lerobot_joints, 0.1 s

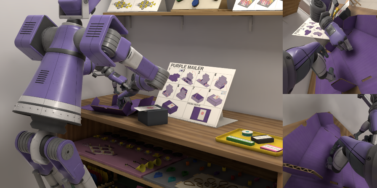R joints 76 21 -76 78 74 -48 -35, 508 41 1, 9 0 -100, 17 99 2, 3, tips 18 34 106, 18 60 107, 7 44 71, -10 41 63. L joints 75 34 -55 71 94 -58 -78, 593 109 75, 30 -11 -95, 0 99 -12, 26, tips 17 -18 106, 16 -75 107, 7 -43 74, -10 -41 66. Torso joints 466. Base. Camera -1251 -1174 524, 83 52 -19, 53 -85 0
{"right_j1.pos": 76.0, "right_j2.pos": 21.5, "right_j3.pos": -75.5, "right_j4.pos": 77.9, "right_j5.pos": 74.3, "right_j6.pos": -48.0, "right_j7.pos": -35.2, "right_grip.pos": 3, "right_thumb_x.pos": 17.7, "right_thumb_y.pos": 33.9, "right_thumb_z.pos": 105.5, "right_index_x.pos": 18.4, "right_index_y.pos": 60.3, "right_index_z.pos": 106.8, "right_middle_x.pos": 6.7, "right_middle_y.pos": 43.6, "right_middle_z.pos": 71.3, "right_ring_x.pos": -9.8, "right_ring_y.pos": 40.8, "right_ring_z.pos": 63.2, "left_j1.pos": 74.7, "left_j2.pos": 33.8, "left_j3.pos": -54.8, "left_j4.pos": 70.9, "left_j5.pos": 93.8, "left_j6.pos": -58.4, "left_j7.pos": -77.6, "left_grip.pos": 27, "left_thumb_x.pos": 16.8, "left_thumb_y.pos": -18.3, "left_thumb_z.pos": 106.3, "left_index_x.pos": 16.3, "left_index_y.pos": -74.9, "left_index_z.pos": 107.2, "left_middle_x.pos": 6.6, "left_middle_y.pos": -43.3, "left_middle_z.pos": 73.9, "left_ring_x.pos": -9.7, "left_ring_y.pos": -40.5, "left_ring_z.pos": 65.6, "t1.pos": 466.3, "forward.pos": 0.0, "left.pos": 0.0, "turn_left.pos": 0.0}

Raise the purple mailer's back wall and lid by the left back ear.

{"right_j1.pos": 75.7, "right_j2.pos": 19.3, "right_j3.pos": -75.9, "right_j4.pos": 76.7, "right_j5.pos": 72.4, "right_j6.pos": -47.4, "right_j7.pos": -33.2, "right_grip.pos": 5, "right_thumb_x.pos": 17.7, "right_thumb_y.pos": 31.9, "right_thumb_z.pos": 106.5, "right_index_x.pos": 18.4, "right_index_y.pos": 61.3, "right_index_z.pos": 107.8, "right_middle_x.pos": 5.7, "right_middle_y.pos": 43.6, "right_middle_z.pos": 73.3, "right_ring_x.pos": -9.8, "right_ring_y.pos": 39.8, "right_ring_z.pos": 66.2, "left_j1.pos": 78.3, "left_j2.pos": 34.4, "left_j3.pos": -55.5, "left_j4.pos": 67.2, "left_j5.pos": 92.9, "left_j6.pos": -63.5, "left_j7.pos": -78.1, "left_grip.pos": 27, "left_thumb_x.pos": 16.8, "left_thumb_y.pos": -18.2, "left_thumb_z.pos": 106.3, "left_index_x.pos": 16.2, "left_index_y.pos": -74.9, "left_index_z.pos": 107.1, "left_middle_x.pos": 6.6, "left_middle_y.pos": -43.3, "left_middle_z.pos": 74.0, "left_ring_x.pos": -9.7, "left_ring_y.pos": -40.5, "left_ring_z.pos": 65.7, "t1.pos": 466.4, "forward.pos": -0.2, "left.pos": 0.2, "turn_left.pos": 0.0}
